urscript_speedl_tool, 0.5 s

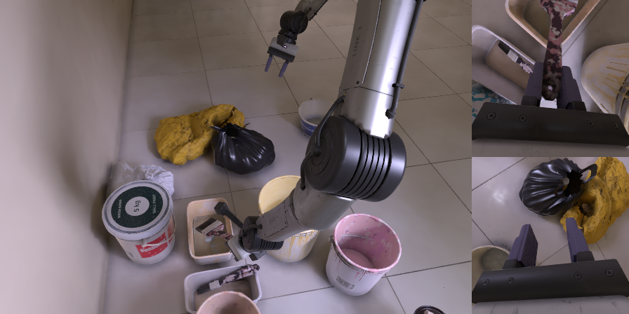R 133 623 1036, -36 80 -47, -93 -28 24, 42. L 6 774 441, -29 89 35, 77 0 64, 22. Base. Camera 953, 0 71 70, 100 0 0

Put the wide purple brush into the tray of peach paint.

speedl(in_tool([0.000, 0.000, 0.000, 0.00, 0.00, 0.00]), a=5) # right
rq_move(140) # right
speedl(in_tool([-0.042, 0.000, 0.097, 0.00, 0.00, 0.00]), a=5) # left
rq_move(254) # left
set_base([0.000, 0.000, 0.000])
